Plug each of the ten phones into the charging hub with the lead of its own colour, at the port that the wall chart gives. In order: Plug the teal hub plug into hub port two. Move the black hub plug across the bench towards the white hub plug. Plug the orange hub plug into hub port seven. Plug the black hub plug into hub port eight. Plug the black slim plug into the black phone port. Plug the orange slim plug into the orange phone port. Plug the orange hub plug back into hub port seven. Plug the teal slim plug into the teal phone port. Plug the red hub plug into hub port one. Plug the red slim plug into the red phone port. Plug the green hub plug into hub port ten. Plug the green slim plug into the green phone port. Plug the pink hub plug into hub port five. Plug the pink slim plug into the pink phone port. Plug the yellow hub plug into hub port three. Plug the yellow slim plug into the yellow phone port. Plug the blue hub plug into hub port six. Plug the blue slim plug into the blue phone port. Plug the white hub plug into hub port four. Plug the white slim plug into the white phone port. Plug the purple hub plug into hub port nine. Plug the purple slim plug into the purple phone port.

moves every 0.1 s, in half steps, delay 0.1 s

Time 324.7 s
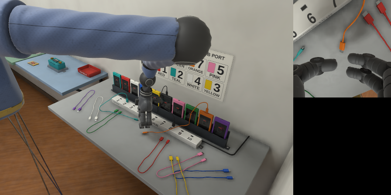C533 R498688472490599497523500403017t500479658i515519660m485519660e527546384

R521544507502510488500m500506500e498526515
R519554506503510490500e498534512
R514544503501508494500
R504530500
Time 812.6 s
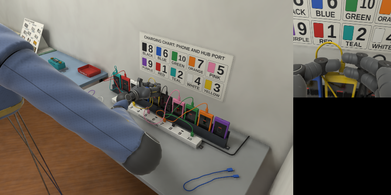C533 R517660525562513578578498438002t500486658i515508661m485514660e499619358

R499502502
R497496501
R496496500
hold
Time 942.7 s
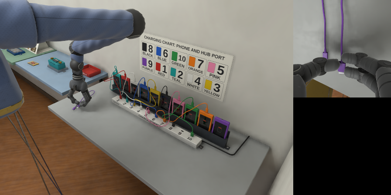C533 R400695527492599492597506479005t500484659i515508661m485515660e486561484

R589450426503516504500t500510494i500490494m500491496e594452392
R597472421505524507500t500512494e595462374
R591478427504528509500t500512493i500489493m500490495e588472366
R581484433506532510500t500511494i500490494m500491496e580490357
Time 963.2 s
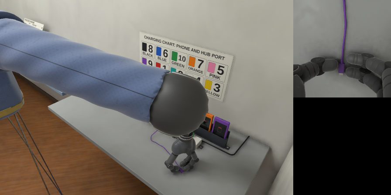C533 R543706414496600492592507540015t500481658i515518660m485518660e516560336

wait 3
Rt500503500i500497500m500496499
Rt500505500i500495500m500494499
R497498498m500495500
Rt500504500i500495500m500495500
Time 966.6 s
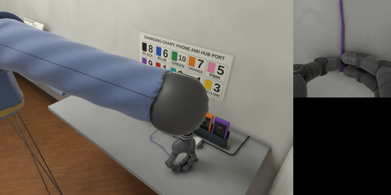C533 R543705414496600491592507540002t500486659i515508660m485514661e516560336

hold
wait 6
R497498501t500509494i500494496m500490495
Rt500504497i500500498m500495497
Rt500497499i500507499m500502498
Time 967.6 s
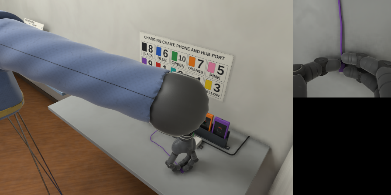C533 R543705413496600491592507540002t500486659i515508660m485513661e516560335

R497498498t500494500i500510500m500505499
R497498498i500510500
Ri500506501
R497496501t500499500
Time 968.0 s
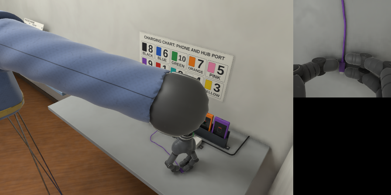C533 R543706413496600491592507540012t500481658i515516660m485517660e516560335

R497494501
hold
hold
hold
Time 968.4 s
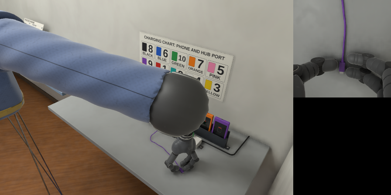C533 R543705413496600491592507540015t500480658i515519660m485518660e516560335

R497498501t500506500i500495500m500495500
R497500501
R498502499i500495500m500495500
R498500499t500503500i500495500m500495500
Rt500498500i500495500m500499500
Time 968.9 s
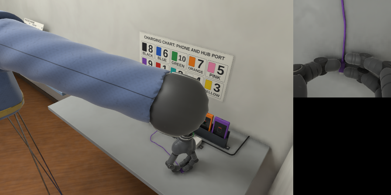C533 R543706413496600491592507540006t500486658i515514660m485514660e516560335

Ri500495500
Rt500499500i500498500m500499499
Rt500503499i500499499m500497499
hold
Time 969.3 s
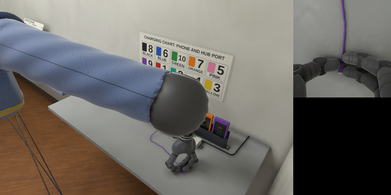C533 R543706413496600491592507540004t500484659i515509660m485513660e516560336

Rt500504499m500497499
Rt500504498m500496498
Ri500498498
Rt500505498i500497498m500495498
Rt500505497
hold
Rt500506497i500496498m500494498
hold
Rt500507496i500495497m500493497
Rt500508496
Ri500494496m500492496
Rt500509495
hold
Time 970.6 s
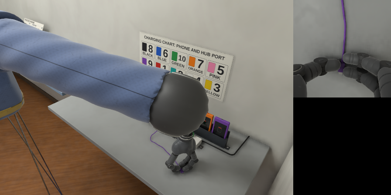C533 R543706413496600491592507540004t500485659i515510660m485513661e516560335

hold
Rt500510494i500492496m500491495
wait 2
R497496501t500511494i500492495m500490495
hold
R497492501
hold
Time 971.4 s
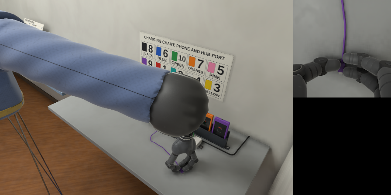C533 R543706413496600491592507540003t500485659i515510660m485513661e516560335

R497492501
Rt500511493i500496498m500487493
hold
hold
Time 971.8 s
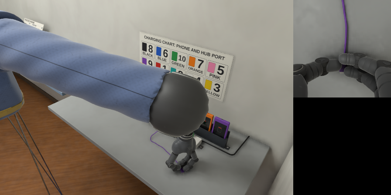C533 R543705413496600491592507540000t500488658i515503656m485515662e516560335

hold
Rt500504498i500499500m500492496
Rt500499501i500500501m500499500
Rt500498501i500502500m500501500
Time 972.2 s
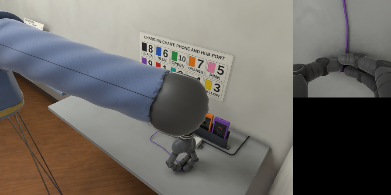C533 R543705413496600491592507540000t500489657i515502656m485515663e516560335

Rt500496501i500503500m500503500
Rt500495500i500504500m500505500
Rt500494500i500510502m500506499
Ri500511503m500502498
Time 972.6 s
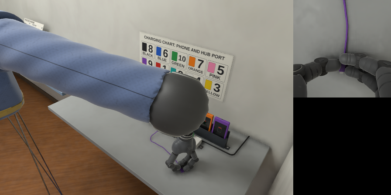C533 R543705413496600491592507540003t500486658i515505656m485518663e516560335

Ri500510503m500500498
Ri500506502m500498498
Rt500499501
Ri500502501
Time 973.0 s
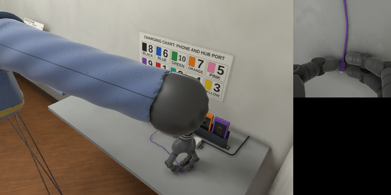C533 R543705413496600491592507540014t500482658i515516659m485519661e516560335

hold
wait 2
R498498499499506497500
R499500497499516497500
R499502497500516500500
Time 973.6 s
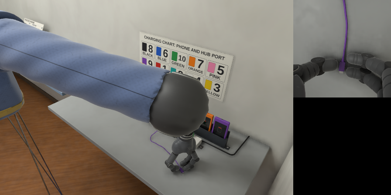C533 R543705413497600491592506538015t500481659i515518660m485519660e516560335

R498504499500510500500
R497506501
R497506501
R496496500i500501501
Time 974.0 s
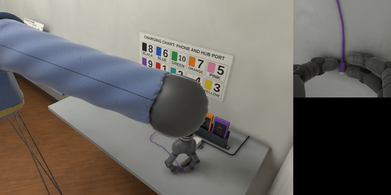C533 R543706413496600491595506531015t500481659i515517659m485519660e516561335

Ri500502502
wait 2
R498496499
hold
Rt500505500i500496501m500495500
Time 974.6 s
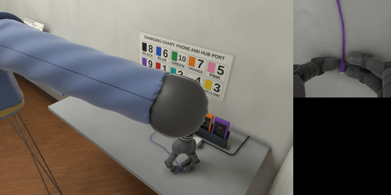C533 R543706413496600491595506531015t500481659i515518660m485519660e516561335

R497498501i500495500
Rt500505500i500495500m500495500
Rt500504500i500495500m500495500
R497498498t500498500i500495500m500500499
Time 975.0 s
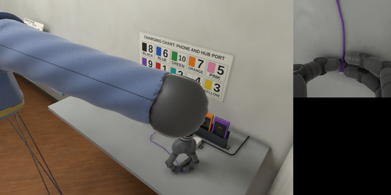C533 R543706413496600491595506531006t500485659i515513660m485514660e516561335

Ri500495500m500500499
Rt500500499i500500499m500498499
R497498501t500504498i500499499m500496499
Rt500505498
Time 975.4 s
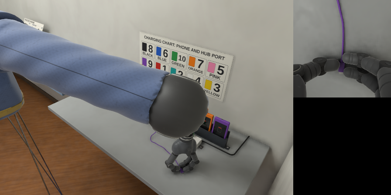C533 R543706413496600491595506531005t500484659i515510660m485514660e516561335

hold
hold
Rt500504498
Ri500497498m500496498
hold
Rt500506497m500495498
hold
hold
Rt500507496i500495497m500494497
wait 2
Rt500508496i500494497m500493497
R497496501t500509495m500492496
R497492501i500493496
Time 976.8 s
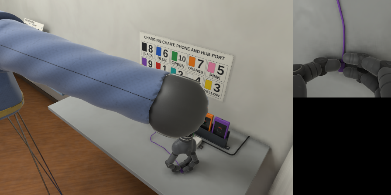C533 R543706413496600491595506531004t500485658i515510660m485513660e516561335

R498492499t500510495m500491496
R498492499
Rt500511494i500492495m500490495
hold
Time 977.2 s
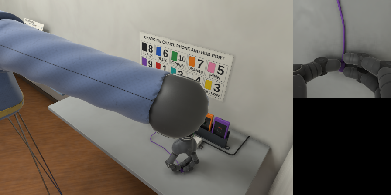C533 R543706413496600491595506531003t500486659i515510660m485513660e516560335

hold
R499480502
R507460504
R534434510502498508500
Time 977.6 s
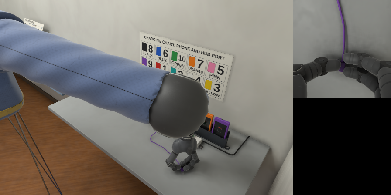C533 R544703413496600491595506531003t500486659i515510660m485514661e516560335

R564418520506496517500
R594418532519500527500
R610428541535504531500e512490532
R614432545549516523500e507494513
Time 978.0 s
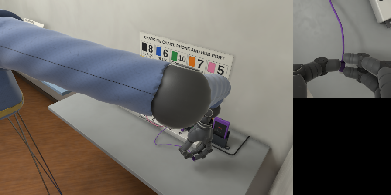C533 R558688418483598501593516533003t500486659i515510660m485514661e517556336

R607432550556528511500
R585438549555540496500
R566444546551548483500
R547448542548554476500
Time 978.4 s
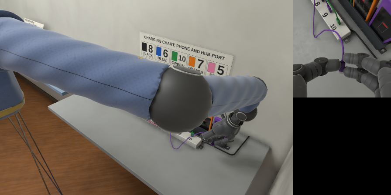C533 R580676430482590540598512518003t500486659i515510660m485514661e515555333

R535450540547556473500
R525454541549556474500
R520458543551556474500
R514462540553552475500
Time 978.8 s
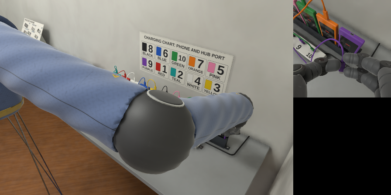C533 R589666439517573566598495481003t500486659i515510660m485514661e505556312

R511464538553548475500
R508464539555542476500e496530500
R504468541557538477500
R504472541553532479500
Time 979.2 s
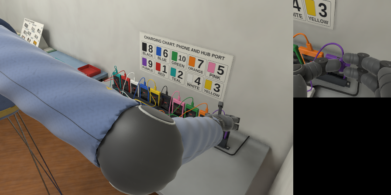C533 R593658448549542576586492449003t500486659i515510660m485514661e500559306

R503480540544526483500
R504490534529516489500
R503498524516508493500
R502500513506504497500
